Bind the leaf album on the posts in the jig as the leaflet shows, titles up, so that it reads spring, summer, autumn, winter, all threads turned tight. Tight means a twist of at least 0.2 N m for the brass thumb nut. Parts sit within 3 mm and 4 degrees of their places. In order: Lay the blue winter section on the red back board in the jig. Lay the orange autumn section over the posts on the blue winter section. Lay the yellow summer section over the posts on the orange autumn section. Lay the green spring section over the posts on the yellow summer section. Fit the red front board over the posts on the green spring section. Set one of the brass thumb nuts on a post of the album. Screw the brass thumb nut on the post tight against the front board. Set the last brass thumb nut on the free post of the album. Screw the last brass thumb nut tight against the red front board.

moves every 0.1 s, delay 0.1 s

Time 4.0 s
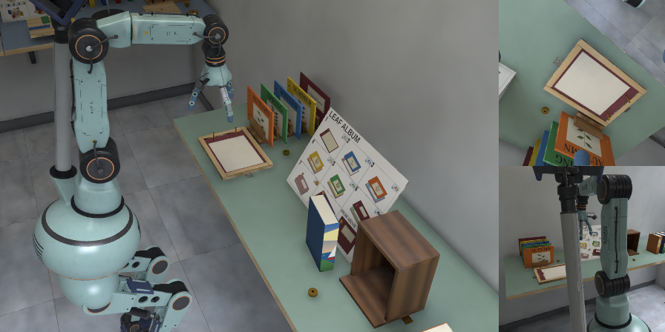C538 R473727615500600499448501585142t500418647i571541647m429541647e389661591

hold
R500498500
R500493500e500493500
R500486500e500485499
R500480500e500480499
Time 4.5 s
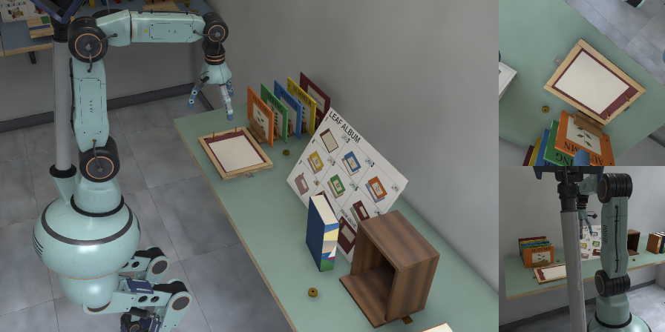C538 R473725615500600499448501585142t500418647i571541647m429541647e389660590

R500476500e500480499
R500475500e500480499
R500476500e500480500
R501478500e500480500
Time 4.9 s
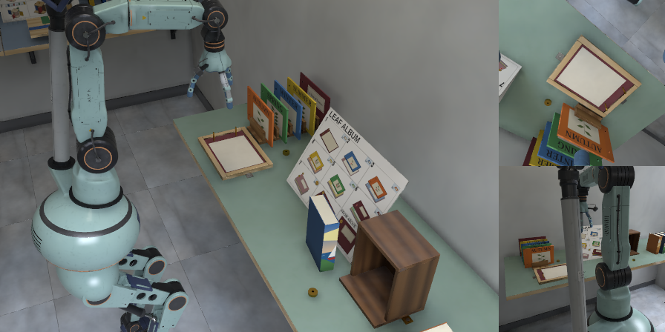C538 R473714615500600499448501585142t500418647i571541647m429541647e389651590

R501479500e500480500
R500480500e500480500
R500480501e500480500
R500481501e500480500
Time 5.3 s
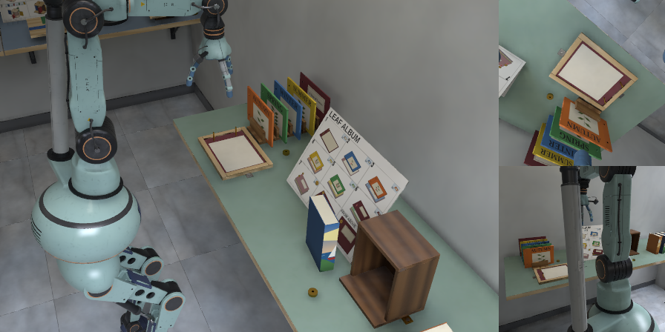C538 R473705615500600499448501585142t500418647i571541647m429541647e390642590

R501480500e500479500
R501480500e500478500
R500480500e499477499
R500483500e499477499
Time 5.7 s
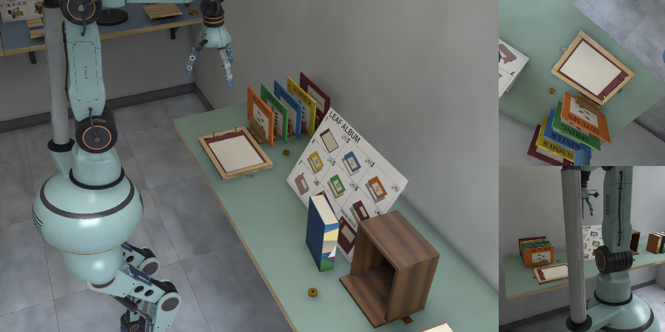C538 R473696615500600499448501585142t500418647i571541647m429541647e390633590

R500489500e500478499
Re500487500
R500501500
hold
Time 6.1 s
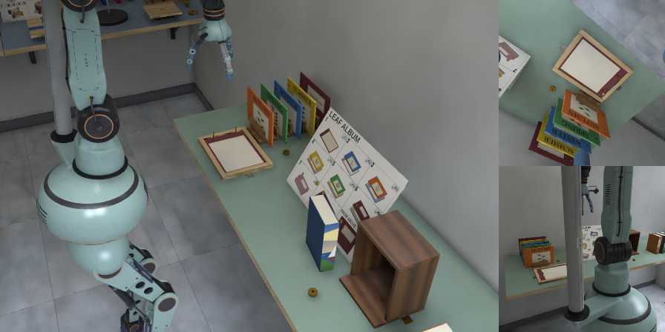C538 R474692615500600499448501585142t500418647i571541647m429541647e390624590

hold
hold
hold
hold
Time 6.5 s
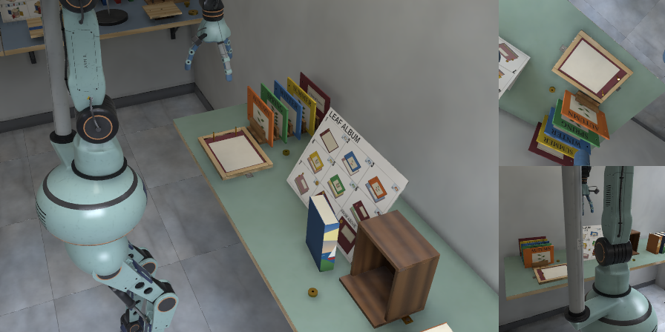C538 R473692615500600499448501585142t500418647i571541647m429541647e390625590

B500502498
B499505495
B499507493
R499499501 B499509492
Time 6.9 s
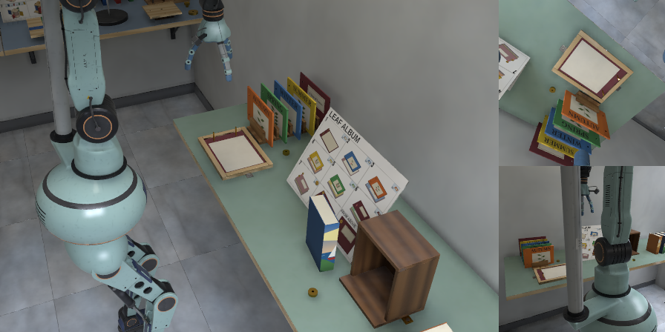C538 R473692615500600499448500586142t500418647i571541647m429541647e389625590

B498511490
B498512488
B498514486
B498516485
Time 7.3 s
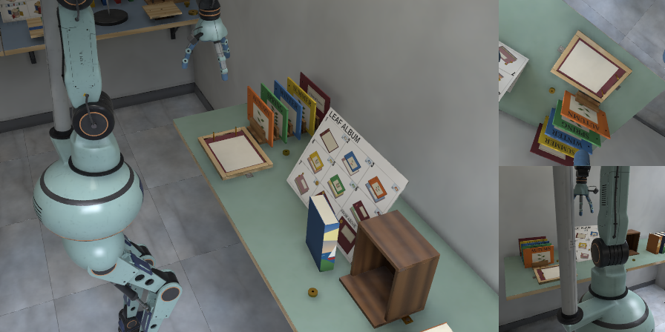C538 R470692616500600499451500587142t500418647i571541647m429541647e386625594

B497518483
B497520481
B497521479
B497523478
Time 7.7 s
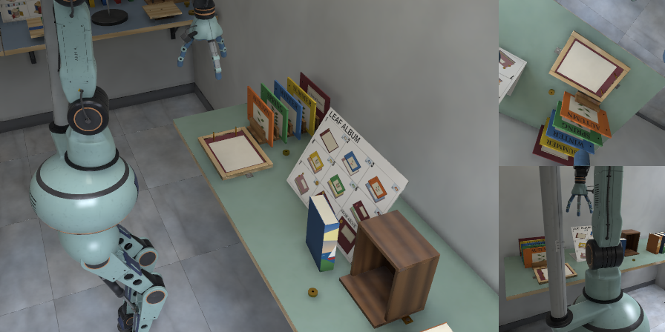C538 R466692618500600500456500590142t500418647i571541647m429541647e382625600

B497525476
B497527474
B496528473
B496529472
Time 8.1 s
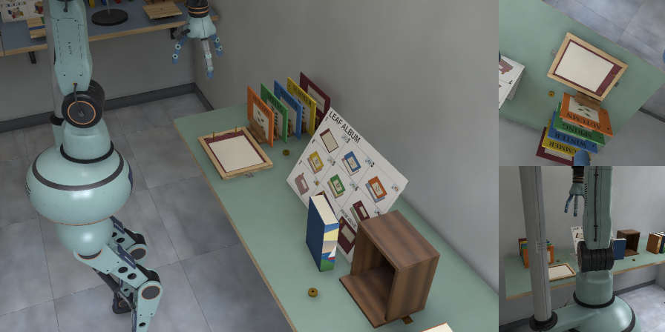C538 R462692621500600500463500593142t500418647i571541647m429541647e376625610

B496531471
B496532469
B495533468
B495535466
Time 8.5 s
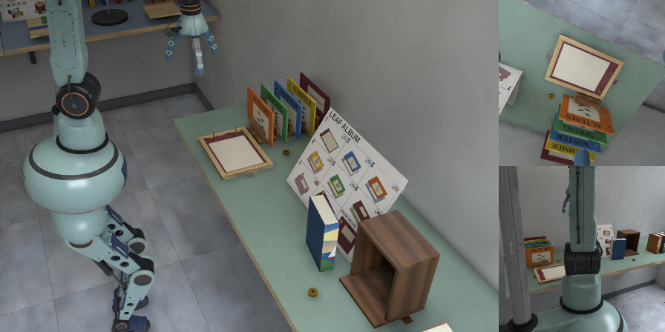C538 R456692625500600500472500596142t500418647i571541647m429541647e370625621

B496536466
B496536465
B495537465
B495538464
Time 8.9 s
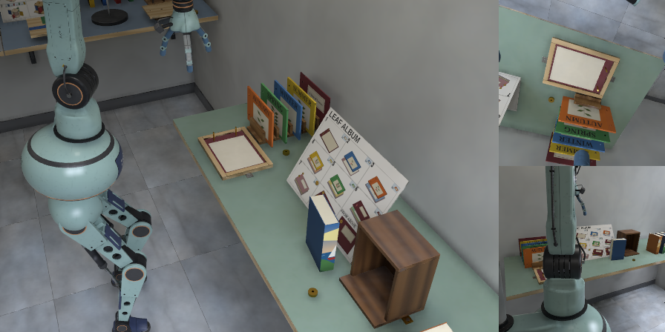C538 R450692630500600500481500598142t500418647i571541647m429541647e364625636

B495538463
B495539462
B495540462
B495540461
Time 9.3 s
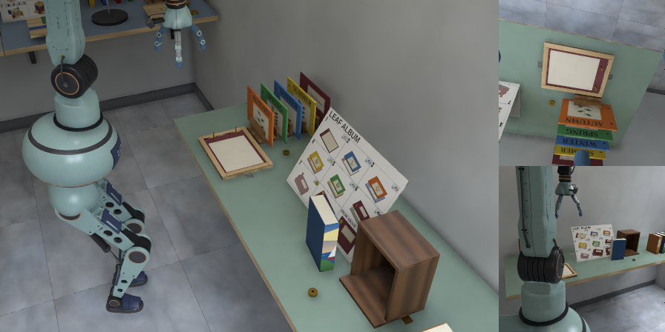C538 R444692638500600500493500600142t500418647i571541647m429541647e359625652

B495540461
B495541461
B495541461
B495540461
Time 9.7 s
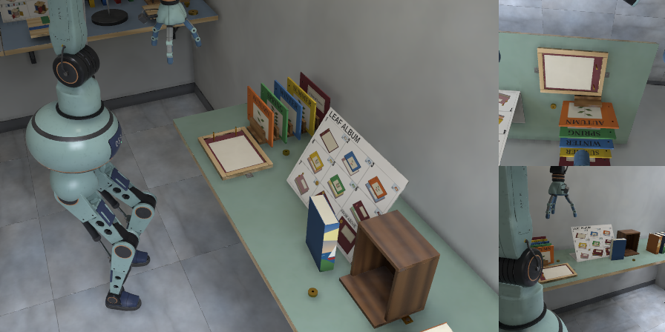C538 R438692645500600500505500600142t500418647i571541647m429541647e356625670

B495541461
B495541461
B496540462
B496539462
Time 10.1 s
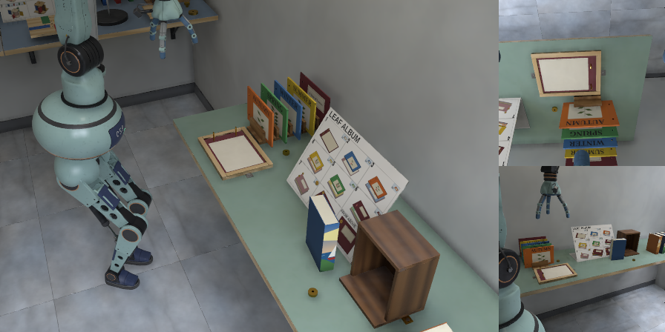C538 R435692653500600500516500599142t500418647i571541647m429541647e355625688

B495538463
B495538463
B495537464
B495537465
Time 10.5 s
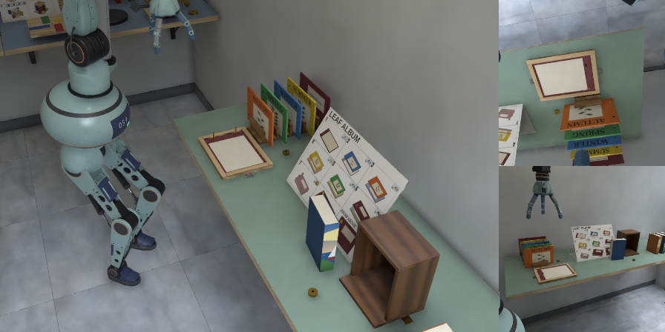C538 R431692662500600500528500596142t500418647i571541647m429541647e356625705

B495536466
B496535467
B496534468
B496532469
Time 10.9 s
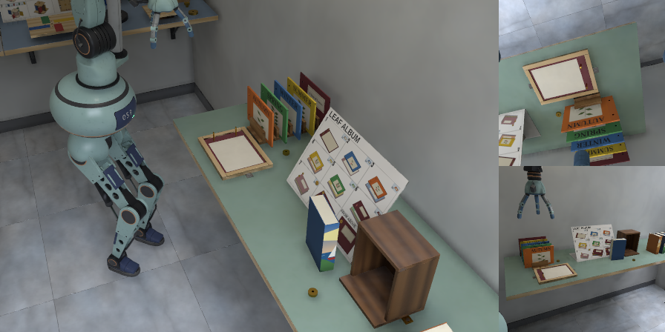C538 R429692670500600500538500592142t500418647i571541647m429541647e359625721

B496531470
B496530471
B496529472
B496527474
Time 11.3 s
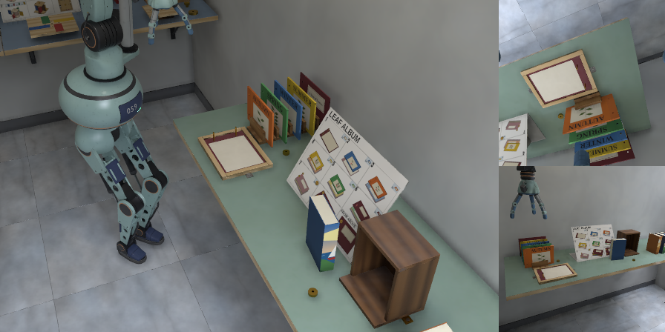C538 R428692677500600500546500589142t500418647i571541647m429541647e363625734

B496525475
B497524477
B497522479
B497521480
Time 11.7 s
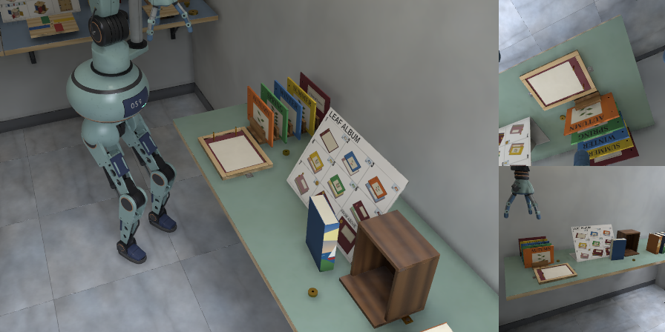C538 R427692682500600500552500585142t500418647i571541647m429541647e367625745

B497519481
B498517484
B498515486
B498513487
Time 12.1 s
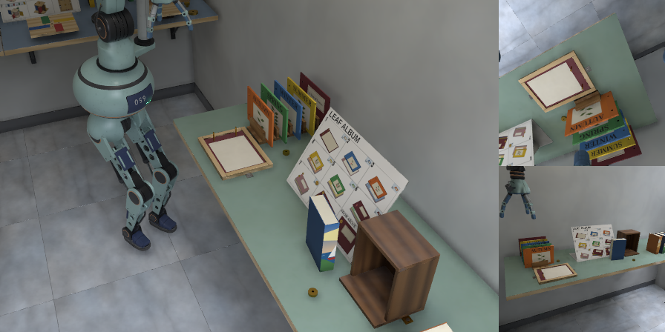C538 R427692687500600500557501582142t500418647i571541647m429541647e371625753

B498511489
B499510491
B499508493
B499505495
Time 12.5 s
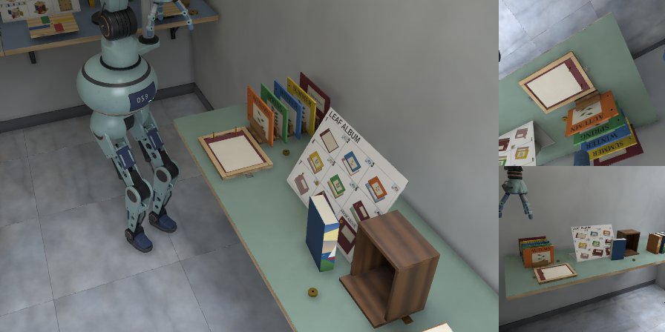C538 R427692689500600500560500580142t500418647i571541647m429541647e373625757

B499503497
hold
hold
hold
R504504502499501499500t500504500i496498500m504498500
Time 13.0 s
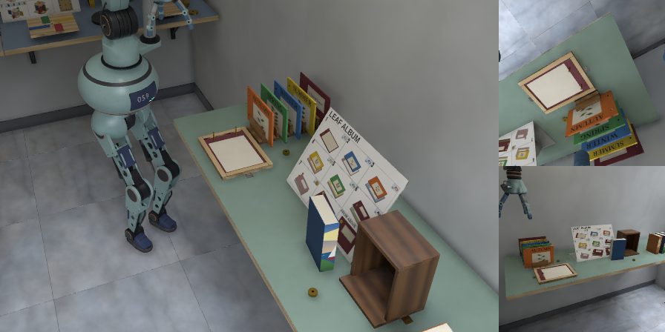C538 R427692690499600500560501580142t500418647i571541647m429541647e374625759

R509509505497501497500t500512500i490494500m510494500
R517516510494502495500i490494500m510494500
R525523514491503493500t500509499i491495499m509495499
R531529517488504491500t500506500i491495500m509495500
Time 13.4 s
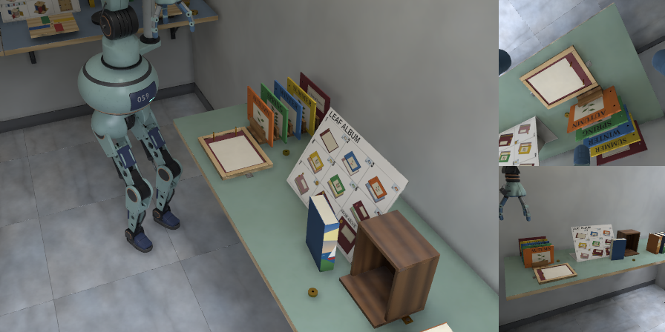C538 R432696692503600495562502578126t500428647i562535647m438535647e372624760

R534533519487505490500t500506500i490495500m510495500
R535533519487505489500t500506500i490494500m510494500
R535534519487505489500t500507500i490494500m510494500
R535534519487505489500t500507500i490494500m510494500
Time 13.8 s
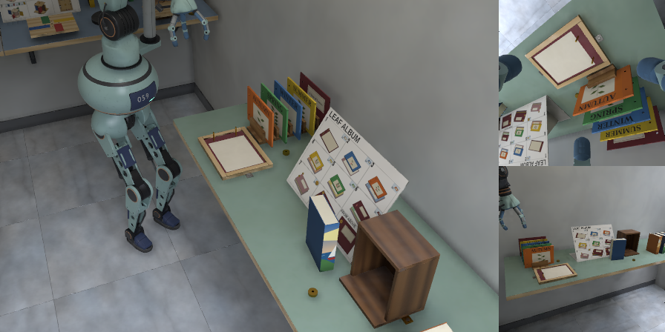C538 R447710699516596475568508573104t500437647i550529647m450529647e367624761

R537535520487505488500t500508500i490494500m510494500
R536534519487505488500t500508500i490494500m510494500
R536534519487504489500t500509500i490494500m510494500
R536534520487504489500t500509500i489494500m511494500
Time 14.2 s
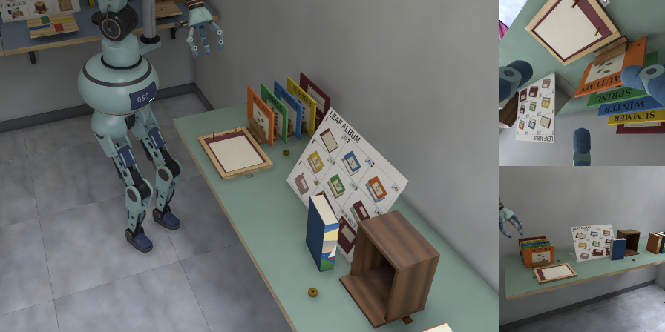C538 R461723706527587458574510567082t500445647i540523647m460523647e374625755

R537534520487504489500t500511500i490494500m510494500
R538534519487504488500t500512500i495497500m505497500
R539535520486504488500t500512500i496498500m504498500
R539534520486504488500t500509500i499499500m501499500
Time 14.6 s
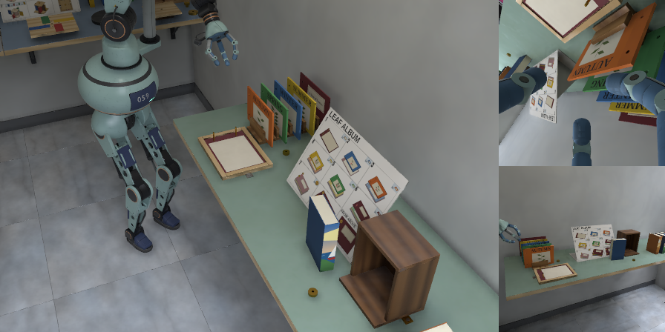C538 R476737714535572441579511560055t500457647i528516647m472516647e398629753

R539535520486504488500t500507498i488493496m512493496
R538535520486505488500t500504500i499499500m501499500
R537535520487505489500t500509497i490495496m510495496
R537535520487504489500t500501501i504503502m496503502
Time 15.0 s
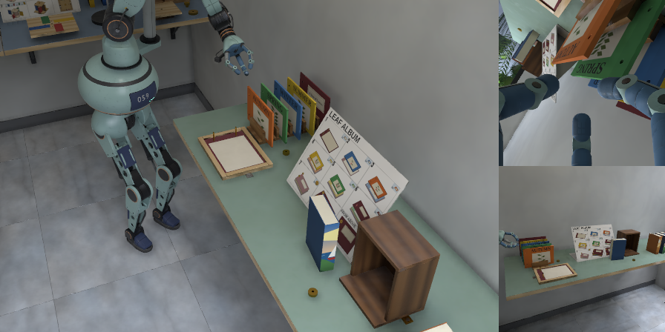C538 R493752723541552425585508553037t500469646i521512645m479512645e429646761

R537535519486504489500i504503501m496503501
R535536517487504489500
R532534514488504490500
R526530507491503493500
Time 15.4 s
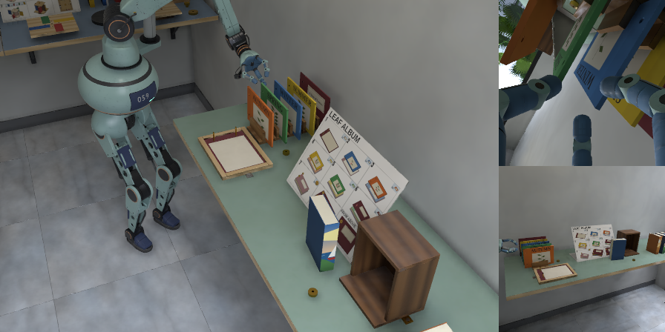C538 R509767731542529414589504545039t500471646i523514646m477514646e451673773

R519525501494501496500
R511517497497500498500
R505511495499500499500
R502505496
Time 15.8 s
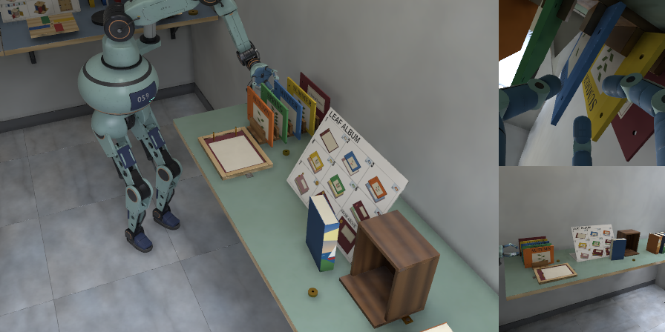C538 R520779733541515410591500541042t500471647i525515646m475515646e458692776

hold
hold
R501500498t500505500i497498500m503498500
R502501495
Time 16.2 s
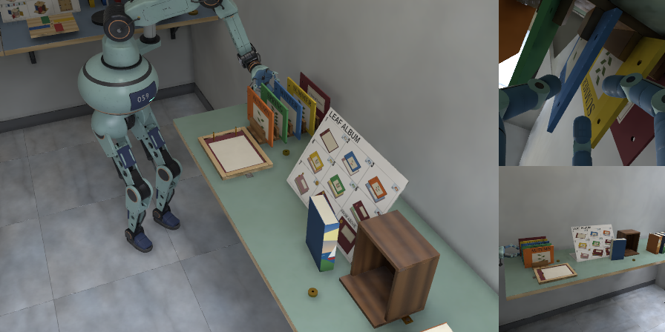C538 R521781732541514410591500541042t500471647i525515646m475515646e459694775

R504502490t500505500i496497500m504498500
R506503486t500505500i496497500m504498500
R506503484t500505500i496498500m504498500
R505503486t500505500i496498500m504497500
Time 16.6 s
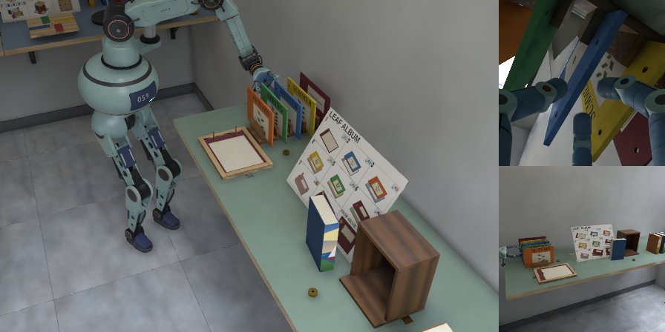C538 R523782727540514410591500541030t500478647i520512646m480512646e459695773

R504502490t500505500i496498500m504497500
R503501494t500505500i496498500m504497500
R501501498t500505500i496498500m504498500
Rt500505500i496497500m504498500
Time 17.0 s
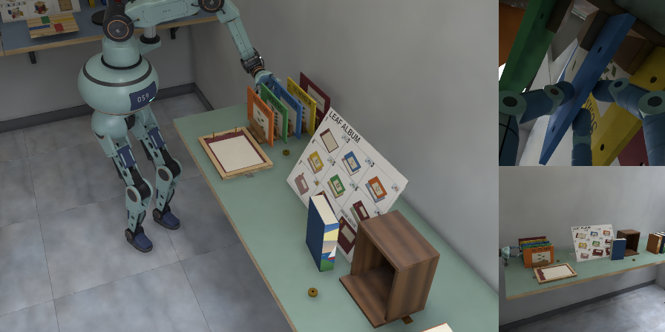C538 R524782724541514410591500541019t500484647i516509646m484509646e460696770

Rt500505500i496497500m504498500
Rt500501500i496497500m504497500
Rt500500499i498499500m504497500
Ri500500499m505496500
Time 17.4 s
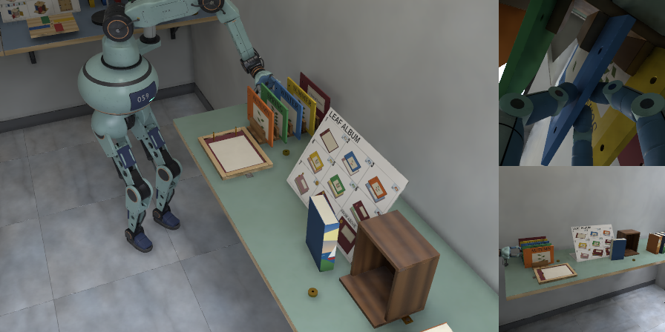C538 R524783724541514410591500541012t500487648i512507647m488508647e460696770

R500499500m505496499
R500497500501500500500i501500500m506496499
R500491499505500502500m503498498
R501482498509500504500t500514493i485491491m516490489
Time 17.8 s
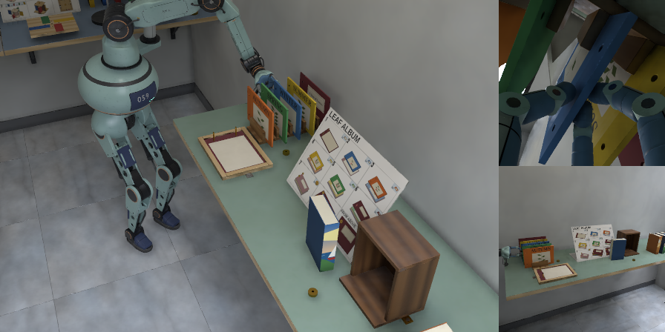C538 R524782724541516410591500541009t500485647i512507646m493506647e460695769

R502472496515500507500t500525485i472484478m527483476
R502465494520500509500t500531478i467481469m532478465
R502462492523500511500m531479467
R503462491524500512500
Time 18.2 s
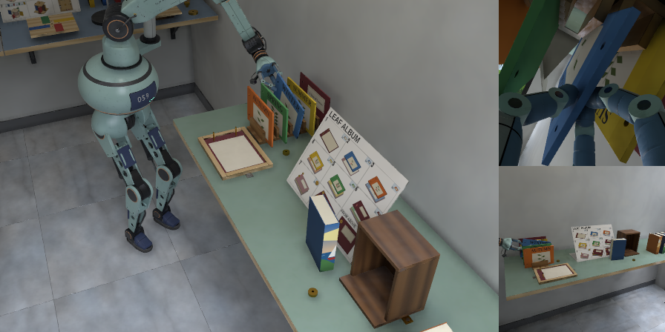C538 R525770722537542417591500541001t500488645i507505644m497505645e453676765

R505462489525500511500t500529480
R506464487525500511500
R507464486525500511500
R507463487524500511500i470481471
